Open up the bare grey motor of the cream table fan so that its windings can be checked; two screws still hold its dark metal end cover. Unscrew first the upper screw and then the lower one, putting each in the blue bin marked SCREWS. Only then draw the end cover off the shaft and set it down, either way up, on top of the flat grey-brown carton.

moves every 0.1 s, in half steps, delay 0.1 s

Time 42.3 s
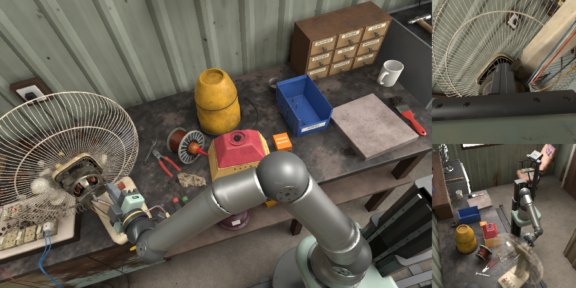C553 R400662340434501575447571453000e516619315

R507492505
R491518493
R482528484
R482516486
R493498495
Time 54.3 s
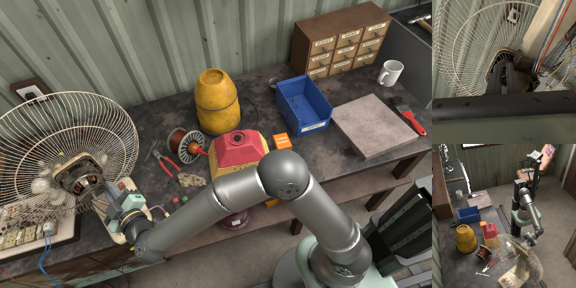C553 R399659339434500575435551443008e516619316

R500500500511500487500
R502500500520500478500
R504498498522500476500
R506498495518500480500
R507500491511500489500
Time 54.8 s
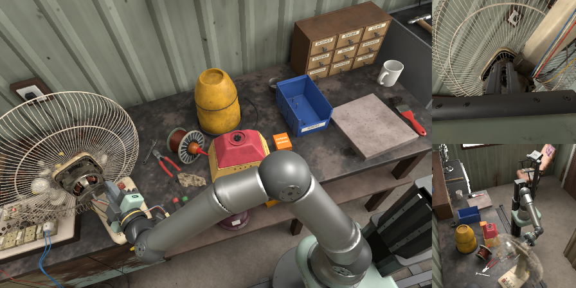C553 R399659339433500575445567451008e516618314

R507500493
R504500498
hold
hold
hold
R514500484
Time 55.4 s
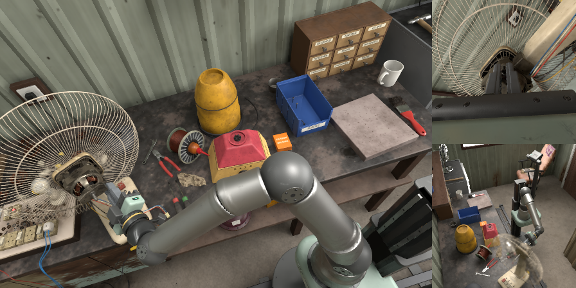C553 R400659338433500575447571453008e517617313

R529500469e517490492
R540500462
R549502473500502498500
R568500501499502492500
R584502538499504486500
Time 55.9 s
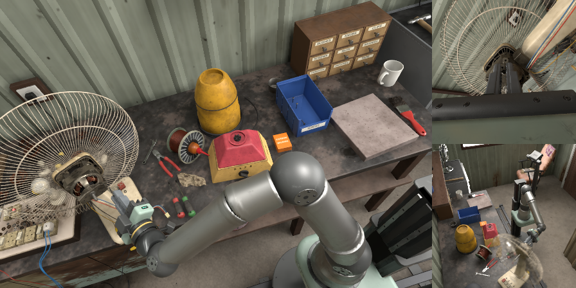C553 R409659331434500575447571453008e523614310

R591504569496506484500
R587504584496506482500
R584504594496506482500
R580504598494506482500
R577504601494506482500
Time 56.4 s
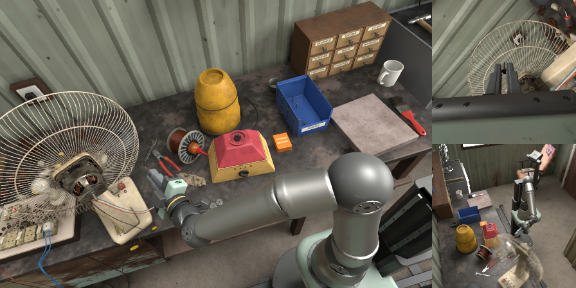C553 R433660349438511577456577454008e546606302

R575506603496504482500
R575506601496504482500
R576506599494504482500
R580512596494504481500
R584514594494504481500
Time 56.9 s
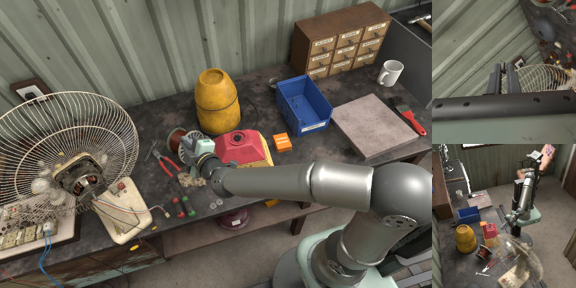C553 R454662377444525579468581451008e559605295

R590516589494504481500
R593518585494504481500
R597522581492504481500
R598524576492502481500
R602528570492502479500
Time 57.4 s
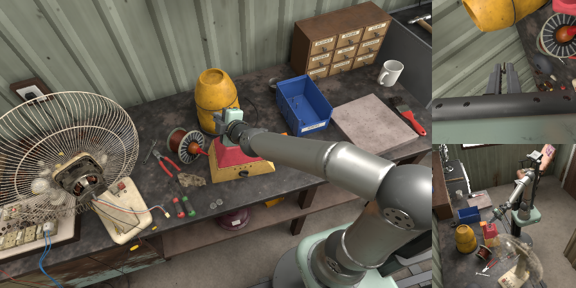C553 R480667402453540579482583447008e562605294

R605532568490502479500
R607532561490502481500
R610534557490502481500
R612536551490502481500
R615540547488502481500
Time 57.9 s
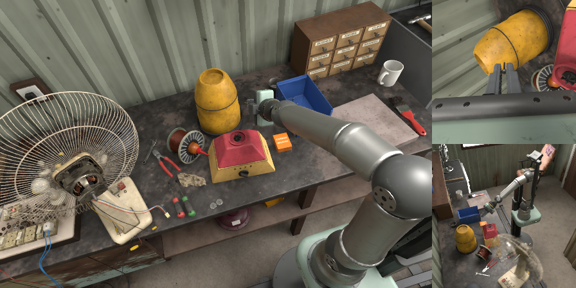C553 R509675420463555575497579439008e562605300

R617540542488500481500
R616542538488500481500
R616544532488500483500
R615544528486500483500
R617544526486500483500e488510556
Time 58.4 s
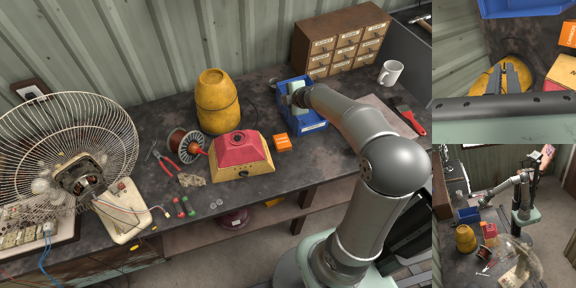C553 R541686431474569567510571431008e560606310

R613544521486498485500
R598538516489498487500
R588534515489500489500
R565526511491500493500
R545518507495500494500
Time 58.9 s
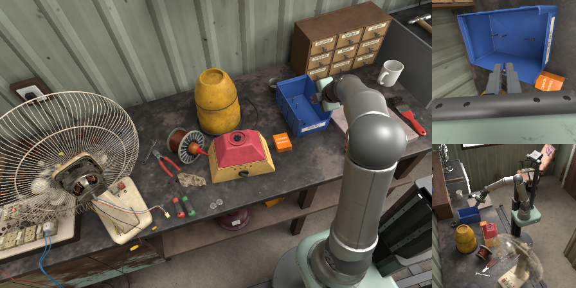C553 R571697437483580558520560423008e558609325

R522508504498500496500
hold
R500500500
hold
R500502502
